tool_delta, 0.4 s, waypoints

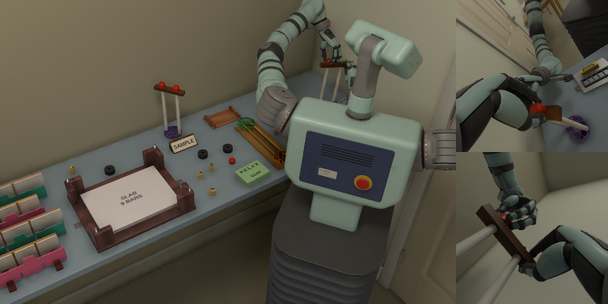R 452 1023 1673, -8 0 100, 0 -100 0, 2, tips 13 28 104, 13 47 106, 5 38 53. L 381 998 1662, 2 100 0, -77 2 64, 15, tips 13 -25 105, 20 -52 106, 5 -53 105. Base. Camera 1221, 0 66 75, 100 0 0

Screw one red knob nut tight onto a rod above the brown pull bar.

R502499500500500500498t504530485i508465477m500500500 L500501501499501499485t499489497i499506498m500506498 B500500500
